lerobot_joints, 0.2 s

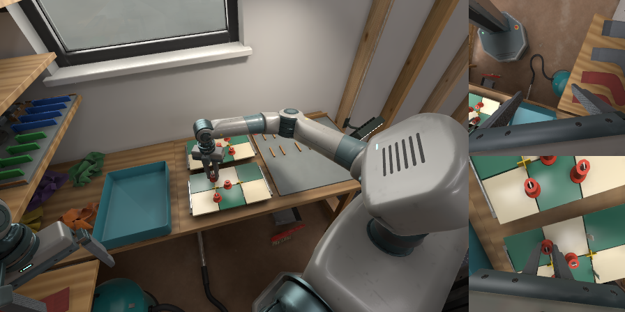R joints 81 14 -79 81 -100 97 119, 658 -17 69, 0 0 -100, -80 -61 0, 27. L joints -4 120 16 113 121 -88 27, 435 479 315, 0 0 -100, 0 100 0, 128. Torso joints 611. Base. Camera 88 289 817, 56 -43 -70, -65 -75 -6
{"right_j1.pos": 80.7, "right_j2.pos": 13.9, "right_j3.pos": -79.1, "right_j4.pos": 81.5, "right_j5.pos": -100.5, "right_j6.pos": 97.0, "right_j7.pos": 118.7, "right_grip.pos": 21, "left_j1.pos": -4.4, "left_j2.pos": 119.7, "left_j3.pos": 15.8, "left_j4.pos": 112.6, "left_j5.pos": 121.2, "left_j6.pos": -87.6, "left_j7.pos": 27.2, "left_grip.pos": 100, "t1.pos": 610.7, "forward.pos": 0.0, "left.pos": 0.0, "turn_left.pos": 0.0}

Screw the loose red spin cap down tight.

{"right_j1.pos": 78.8, "right_j2.pos": 13.5, "right_j3.pos": -75.9, "right_j4.pos": 81.5, "right_j5.pos": -102.8, "right_j6.pos": 99.4, "right_j7.pos": 153.4, "right_grip.pos": 17, "left_j1.pos": -4.4, "left_j2.pos": 119.7, "left_j3.pos": 15.7, "left_j4.pos": 112.7, "left_j5.pos": 121.1, "left_j6.pos": -87.5, "left_j7.pos": 27.2, "left_grip.pos": 100, "t1.pos": 611.3, "forward.pos": 0.0, "left.pos": 0.0, "turn_left.pos": 0.0}
